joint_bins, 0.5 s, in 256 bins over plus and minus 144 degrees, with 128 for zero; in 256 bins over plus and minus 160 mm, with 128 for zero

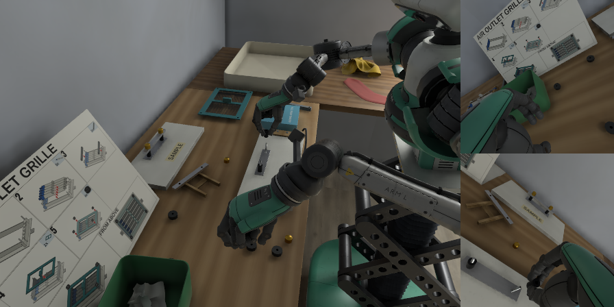R joints 76 32 -76 123 36 -98 82, 448 -17 106, 0 -1 -100, 100 -2 0, 6, tips 15 36 124, 24 56 126, 7 58 125, -10 41 60, -22 40 54. L joints 118 111 -104 128 66 -67 37, 406 446 151, 0 0 -100, -96 -27 1, 34, tips 15 -22 124, 23 -72 125, 6 -71 126, -10 -40 66, -22 -39 60. Torso joints 223. Camera 334 862 638, 21 -79 -57, -97 -25 0

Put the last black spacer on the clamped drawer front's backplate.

127 127 127 129 125 129 129 0 128 128 128 128 128 128 128 128 128 128 128 128 128 128 128 128 128 128 128 128 128 128 91 128 128 128 128 128 128 128 128 128 128 128 128 128 128 128 128
